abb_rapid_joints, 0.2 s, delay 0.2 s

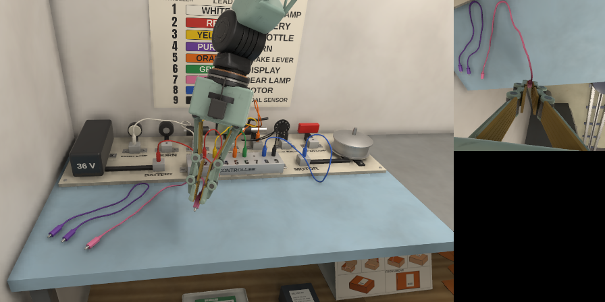R joints -50 50 96 36 40 38, 466 711 981, -29 24 -93, -33 -93 -14, 11. Torso joints 252. Base. Camera -120 771 1414, 86 -17 -49, -16 -99 6
MoveAbsJ [-49.7,50.3,96.1,36.2,39.8,38.4], vmax, fine, tool0;
g_MoveTo 11.2;
Set_torso [252.1];
Set_base [0.0,0.0,0.0];

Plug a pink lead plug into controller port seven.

MoveAbsJ [-49.6,44.0,108.0,20.4,26.6,44.9], vmax, fine, tool0;
g_MoveTo 0.0;
Set_base [-0.1,0.0,0.0];
